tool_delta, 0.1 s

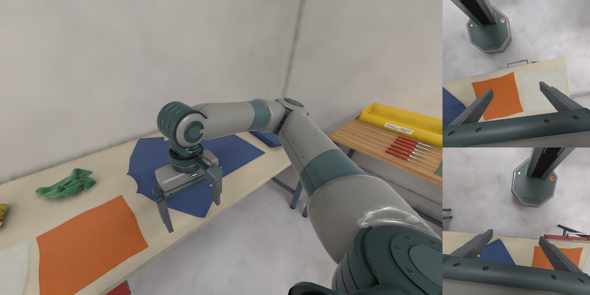R -70 417 297, 0 100 0, -82 0 -57, 128. L -499 351 126, 0 100 0, -82 0 -58, 128. Base. Head -35 35. Camera 1459, 0 58 82, 100 0 0

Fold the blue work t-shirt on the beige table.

R500500500500500500500 L500500500500500500500 B533446504 E500500
